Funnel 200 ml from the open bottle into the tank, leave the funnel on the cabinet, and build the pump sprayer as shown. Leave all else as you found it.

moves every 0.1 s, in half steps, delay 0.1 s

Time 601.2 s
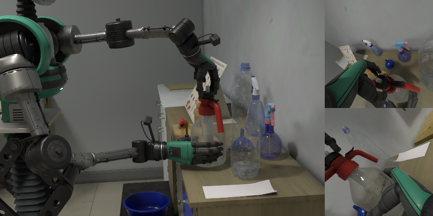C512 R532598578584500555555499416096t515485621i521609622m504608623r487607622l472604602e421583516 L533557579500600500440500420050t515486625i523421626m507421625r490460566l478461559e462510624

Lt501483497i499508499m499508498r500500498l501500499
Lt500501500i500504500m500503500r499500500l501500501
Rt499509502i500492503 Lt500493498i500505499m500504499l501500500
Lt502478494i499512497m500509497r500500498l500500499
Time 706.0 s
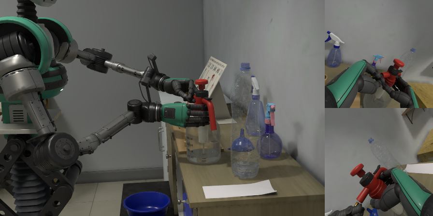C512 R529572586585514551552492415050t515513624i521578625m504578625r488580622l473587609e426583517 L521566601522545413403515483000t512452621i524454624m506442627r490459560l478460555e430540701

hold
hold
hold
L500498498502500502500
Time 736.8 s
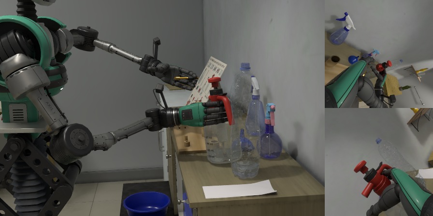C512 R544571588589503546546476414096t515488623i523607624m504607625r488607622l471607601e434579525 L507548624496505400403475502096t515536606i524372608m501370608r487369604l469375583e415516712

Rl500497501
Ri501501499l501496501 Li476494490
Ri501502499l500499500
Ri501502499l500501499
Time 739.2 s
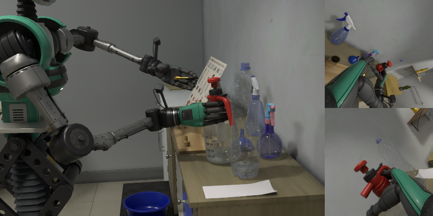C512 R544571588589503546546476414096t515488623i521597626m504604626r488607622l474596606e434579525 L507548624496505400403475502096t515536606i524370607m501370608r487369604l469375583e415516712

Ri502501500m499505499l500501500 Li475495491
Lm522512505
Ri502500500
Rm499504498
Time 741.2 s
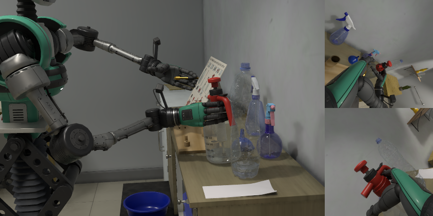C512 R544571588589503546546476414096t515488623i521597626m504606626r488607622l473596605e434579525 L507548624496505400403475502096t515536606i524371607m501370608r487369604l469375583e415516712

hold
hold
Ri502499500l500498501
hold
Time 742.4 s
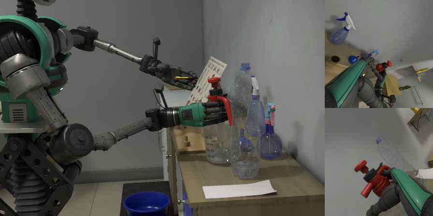C512 R544571588589503546546476414096t515488623i521597626m504606626r488607622l474595606e434579525 L507548624496505400403475502096t515536606i524371607m501370608r487369604l469375583e415516712

hold
hold
Rl499497501
hold
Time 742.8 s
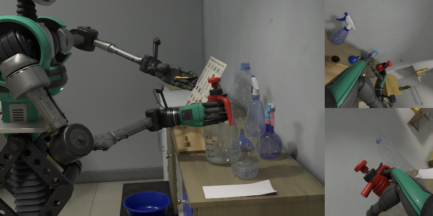C512 R544571588589503546546476414096t515488623i521597626m504605625r488607622l474596606e434579525 L507548624496505400403475502096t515536606i524370607m501370608r487369604l469375583e415516712

Rm500505499l499496502
hold
Rm500506499
hold
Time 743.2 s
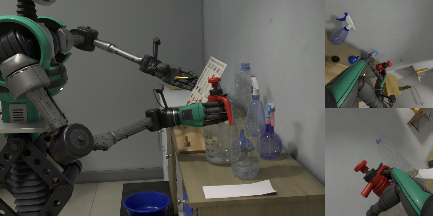C512 R544571588589503546546476414096t515488623i521597626m504606625r488607622l474596606e434579525 L507548624496505400403475502096t515536606i524370607m501370608r487369604l469375583e415516712

Rm500506499
Rl499497501
hold
hold
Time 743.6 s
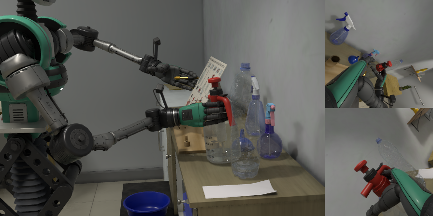C512 R544572588589503546546476414096t515488623i521597626m504607626r488607622l474595606e434579525 L507548624496505400403475502096t515536606i524370607m501370608r487369604l469375583e415516712

hold
Lm522511504
Li475494490
hold
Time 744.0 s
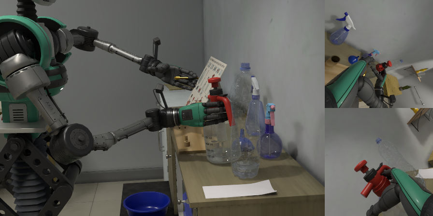C512 R544572588589503546546476414096t515488623i521597626m504607626r488607622l474595606e434579525 L507548624496505400403475502096t515536606i524370607m501370608r487369604l469375583e415516712

hold
hold
Li475496491
hold
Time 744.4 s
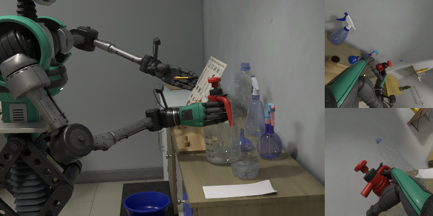C512 R544572588589503546546476414096t515488623i521597626m504607626r488607622l474595606e434579525 L507548624496505400403475502096t515536606i524369607m501369608r487369604l469375583e415516712

hold
Rm501504498 Li476496491
Li476497491
Rl499498501
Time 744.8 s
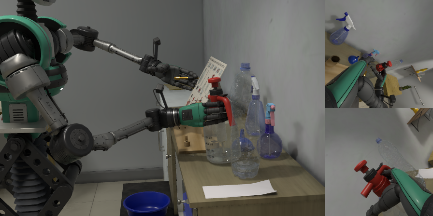C512 R544572588589503546546476414096t515488623i521597626m504606625r488607622l474595606e434579525 L507548624496505400403475502096t515536606i524369607m501370608r487369604l469375583e415516712

hold
hold
hold
Rm500506499 Li476495490
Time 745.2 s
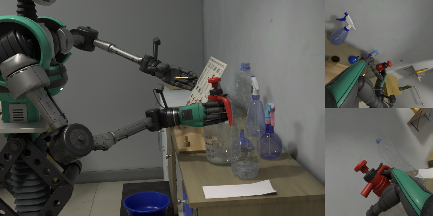C512 R544572588589503546546476414096t515488623i521597626m504606625r488607622l474596606e434579525 L507548624496505400403475502096t515536606i524371607m501370608r487369604l469375583e415516712

hold
Lm522512505
Rl499497501
Rm501505498
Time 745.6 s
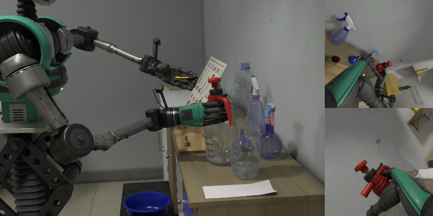C512 R544572588589503546546476414096t515488623i521597626m504607625r488607622l474596606e434579525 L507548624496505400403475502096t515536606i524371607m501369608r487369604l469375583e415516712

hold
hold
Li476494490
hold
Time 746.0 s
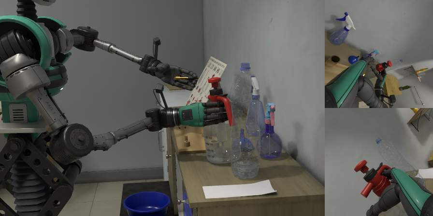C512 R544572588589503546546476414096t515488623i521597626m504606625r488607622l474596606e434579525 L507548624496505400403475502096t515536606i524371607m501369608r487369604l469375583e415516712

hold
Rl499497501
hold
Ri501499500
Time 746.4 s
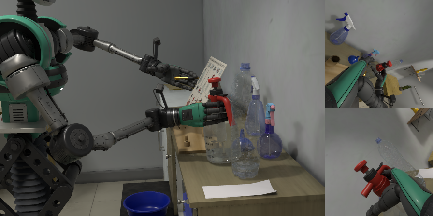C512 R544572588589503546546476414096t515488623i521597626m504606625r488607622l474596606e434579525 L507548624496505400403475502096t515536606i524370607m501369608r487369604l469375583e415516712

Rm501505499l499497501
hold
Rl499496501
hold
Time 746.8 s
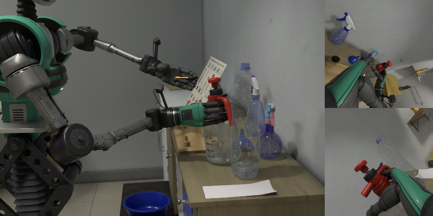C512 R544572588589503546546476414096t515488623i520596626m504607625r488607622l474595606e434579525 L507548624496505400403475502096t515536606i524370607m501369608r487369604l469375583e415516712

Ri502499501
Rl499496502
Rl499495502
Lm522513505
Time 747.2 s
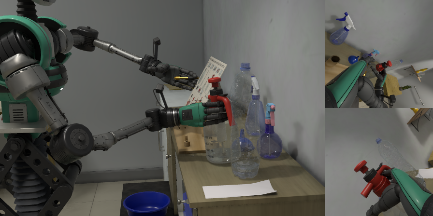C512 R544571588589503546546476414096t515488623i521597627m504606626r488607622l474595606e434579525 L507548624496505400403475502096t515536606i524370607m501369608r487369604l469375583e415516712

Li475496491m522513504
Ri501500500l500495502
hold
Ri501501499
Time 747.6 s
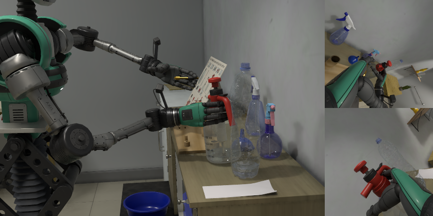C512 R544571588589503546546476414096t515488623i521597627m504606626r488607622l474594606e434579525 L507548624496505400403475502096t515536606i524370607m501370608r487369604l469375583e415516712

Ri501502499
hold
Rm501505498l500496501
hold
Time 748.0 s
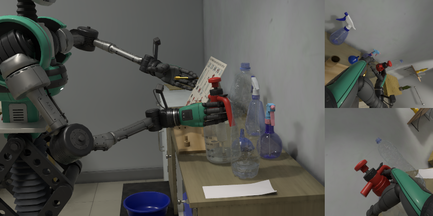C512 R544572588589503546546476414096t515488623i521597626m504607626r488607622l475594606e434579525 L507548624496505400403475502096t515536606i524371607m501370608r487369604l469375583e415516712

hold
hold
hold
Ri502501500 Lm522511505
